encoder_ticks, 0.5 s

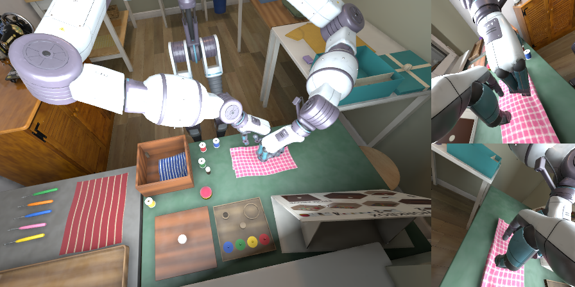R joints 100 19 -120 107 47 -29 35, 505 169 67, 1 0 -100, 21 98 0, 27, tips 21 25 153, 22 91 155, 9 55 93. L joints 50 53 -50 103 84 -60 -50, 584 206 65, 0 1 -100, -16 99 1, 27, tips 21 -26 153, 22 -91 155, 9 -54 93. Torso joints 506. Base. Camera 939 -33 745, -56 5 -83, 18 98 -7
3190,2260,687,3266,2585,1720,2444,27,21,25,153,22,91,155,9,55,93,2618,2650,1479,3222,3002,1371,1476,27,21,-26,153,22,-91,155,9,-54,93,506,0,0,2048

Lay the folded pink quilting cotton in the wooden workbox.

3265,2179,588,3207,2764,1860,2274,27,21,26,153,22,90,155,9,55,93,2644,2613,1459,3183,3037,1307,1362,27,21,-26,153,22,-91,155,9,-54,93,506,0,0,2048
